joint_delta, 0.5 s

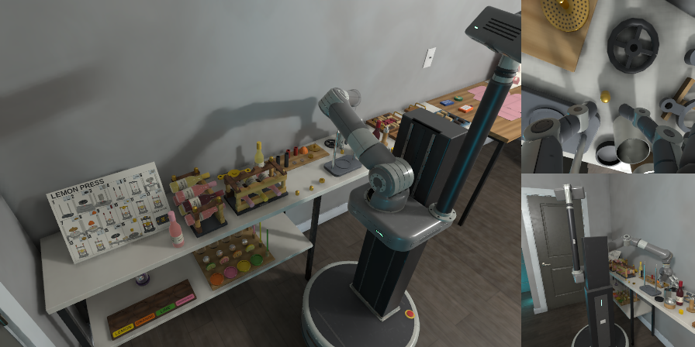R joints 90 69 -57 75 36 77 -13, -288 -576 867, -3 -1 -100, -94 -35 3, 32, tips 0 -29 176, 30 125 157, 0 27 178, -30 125 157. Torso joints 776. Base. Camera 911 565 1906, -39 -68 -62, -86 50 -1

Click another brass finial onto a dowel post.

R496508506511522476505500t500500500i500500500m500500500r500500501 B500500500
